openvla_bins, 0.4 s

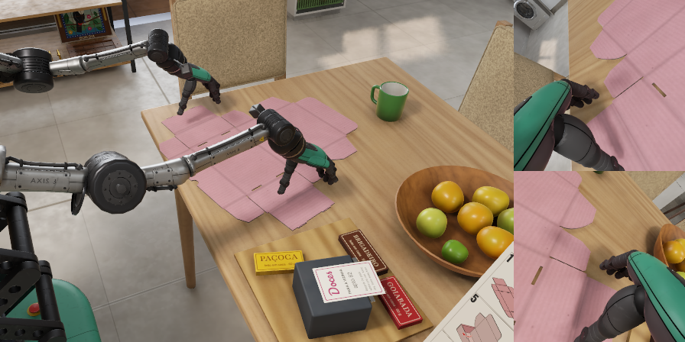R 107 25 1185, -6 77 63, 86 -28 43, 96, tips 15 -12 123, 21 106 124, 4 106 125, -13 107 122, -28 104 102. L -159 -182 1407, -6 77 63, -79 35 -50, 96, tips 15 12 123, 21 -106 124, 4 -106 125, -13 -107 122, -28 -104 102. Base. Camera 1591, 3 -76 -65

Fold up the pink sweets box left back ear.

127 140 138 128 129 129 255 128 128 128 128 128 128 128 128 128 128 128 128 128 128 128 128 136 136 128 128 128 255 128 128 128 128 128 128 128 128 128 128 128 128 128 128 128 128 128 128
